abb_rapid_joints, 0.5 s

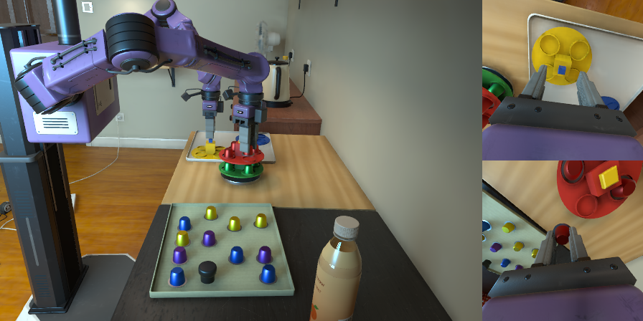R joints 120 31 54 86 92 89 -124, 558 -169 145, 0 -1 -100, 62 79 -1, 26. L joints 133 27 39 113 -42 -64 72, 450 133 86, 0 0 -100, 7 100 0, 56. Torso joints 647. Base. Camera 457 -1099 490, 8 92 -38, 100 -7 3
T_ROB_R: MoveAbsJ [120.4,30.6,54.1,86.4,91.8,88.9,-124.4], vmax, fine, tool0;
T_ROB_R: g_MoveTo 26.2;
T_ROB_L: MoveAbsJ [132.6,26.5,39.2,112.6,-41.8,-64.0,71.9], vmax, fine, tool0;
T_ROB_L: g_MoveTo 55.6;
Set_torso [647.4];
Set_base [0.0,0.0,0.0];

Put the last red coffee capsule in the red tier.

T_ROB_R: MoveAbsJ [117.3,21.5,57.4,79.6,93.4,89.5,-121.4], vmax, fine, tool0;
T_ROB_R: g_MoveTo 24.4;
